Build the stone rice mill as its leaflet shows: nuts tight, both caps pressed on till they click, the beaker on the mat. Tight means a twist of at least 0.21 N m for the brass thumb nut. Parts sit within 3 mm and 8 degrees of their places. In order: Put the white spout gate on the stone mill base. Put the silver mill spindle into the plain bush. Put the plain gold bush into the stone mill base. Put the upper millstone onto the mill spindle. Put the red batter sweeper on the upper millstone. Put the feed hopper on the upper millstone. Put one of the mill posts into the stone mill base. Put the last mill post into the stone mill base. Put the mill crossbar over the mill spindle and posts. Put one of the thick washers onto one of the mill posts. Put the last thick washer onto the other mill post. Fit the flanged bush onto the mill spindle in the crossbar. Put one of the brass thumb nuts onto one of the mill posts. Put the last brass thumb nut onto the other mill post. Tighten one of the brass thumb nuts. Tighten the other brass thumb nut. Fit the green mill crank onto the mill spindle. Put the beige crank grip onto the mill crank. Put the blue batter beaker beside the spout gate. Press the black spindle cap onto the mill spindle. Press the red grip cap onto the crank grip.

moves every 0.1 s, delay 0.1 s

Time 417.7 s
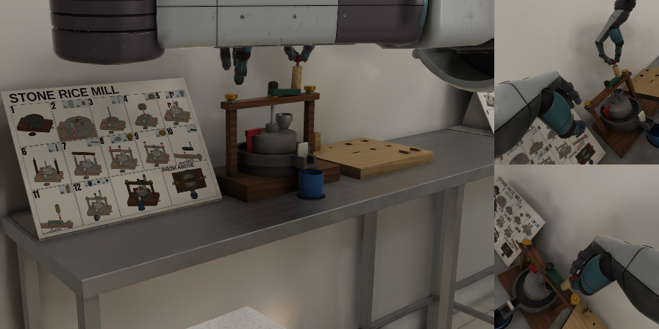C515 R531528626491600499412492546006t521545653i534570654m509571654e669505638 L494530566497590543524542412040t522472653i534411655m509412654e465500410

R500503500
R501504500499500499500
R500506500
R500506500
R500500501
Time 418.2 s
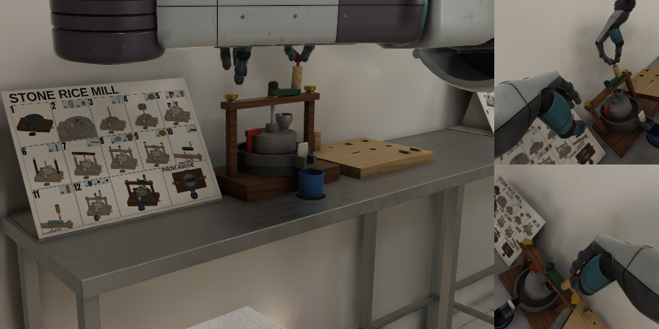C515 R531528626491600499412493546006t521545653i534570654m509571654e669505638 L494530566497590543524542413040t522472653i534411655m509412654e465500410

hold
hold
hold
R500501499
hold
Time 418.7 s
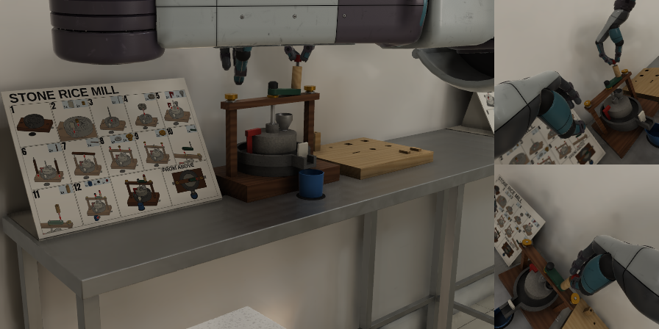C515 R531528626492600498412493546006t521545653i534570654m509571654e669505638 L494530566497590543524542412040t522472653i534411655m509412654e465500410

hold
R500503500499501500500
R500504500i497486495
R500505500
R500506500
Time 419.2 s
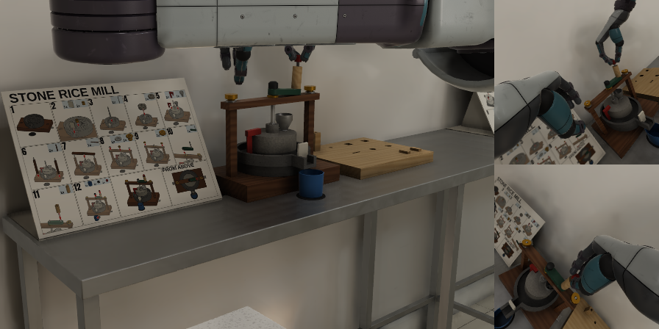C515 R531528626491600498412493547006t521544653i534570654m509571654e669505638 L494530566497590543524542412040t522472653i534411655m509412654e465500410

hold
R499501501
hold
hold
R500501500
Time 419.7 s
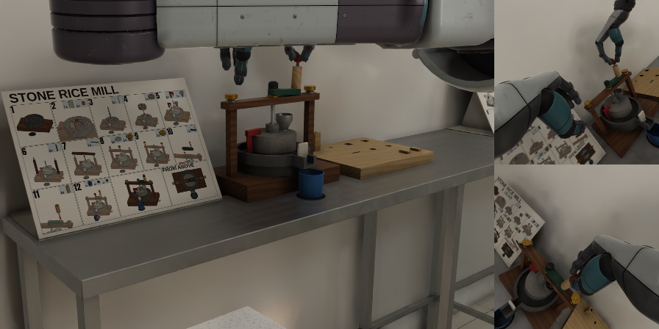C515 R531528626491600498412494547006t521544653i534570655m509571654e669505638 L494530566497590543524542412040t522472653i534411655m509412654e465501410

hold
hold
R501497500
R501492500
R501489500
R500489500
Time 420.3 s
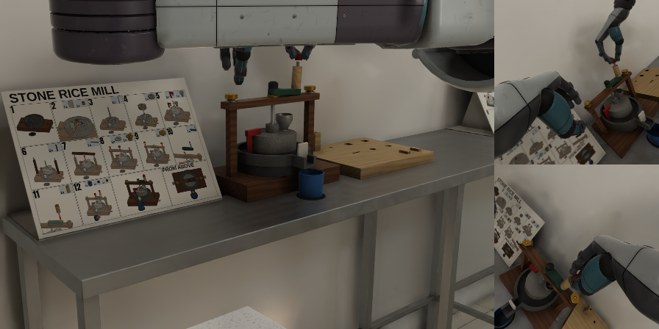C515 R531526626492600498412494547006t521544653i534570655m509571654e669505638 L494530566497590543524542412040t522472653i534411655m509412654e465500410

hold
hold
R500500501
hold
hold
